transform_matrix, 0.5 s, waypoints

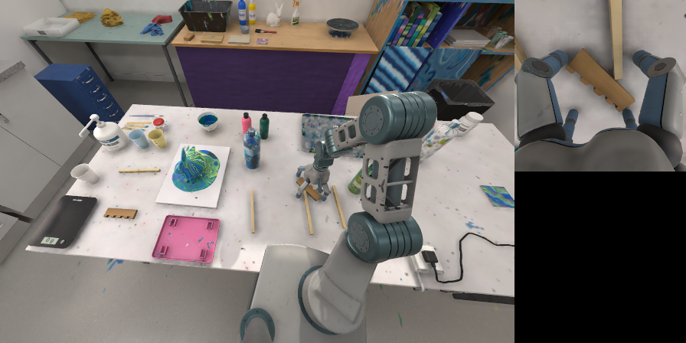R 493 68 15, 0 0 -100, 57 82 0, 142, tips 0 -81 158, 80 0 157, 0 81 157, -80 0 157. Base. Head 17 56. Camera 8 184 776, 53 16 -83, 29 -96 0
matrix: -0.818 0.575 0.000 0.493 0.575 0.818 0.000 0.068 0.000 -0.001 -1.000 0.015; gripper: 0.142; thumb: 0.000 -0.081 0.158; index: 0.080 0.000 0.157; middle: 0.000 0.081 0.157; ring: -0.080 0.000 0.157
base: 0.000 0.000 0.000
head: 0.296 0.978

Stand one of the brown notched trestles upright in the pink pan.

matrix: -0.818 0.575 0.001 0.493 0.575 0.818 0.000 0.067 -0.001 0.000 -1.000 0.016; gripper: 0.113; thumb: 0.000 -0.073 0.157; index: 0.071 0.000 0.157; middle: 0.000 0.070 0.157; ring: -0.070 0.000 0.157
